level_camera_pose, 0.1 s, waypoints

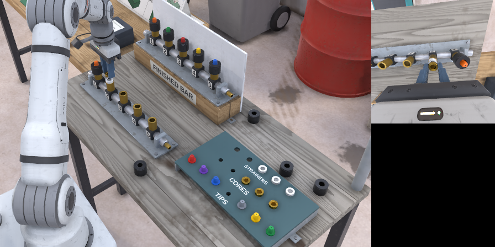R -258 920 1188, 0 100 0, -63 0 78, 23. Base. Camera 1048, 0 70 72, 100 1 0
R436730547500600500437500578023 B500500500

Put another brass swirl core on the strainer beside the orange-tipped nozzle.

R436735547499600500437499578000 B501500500
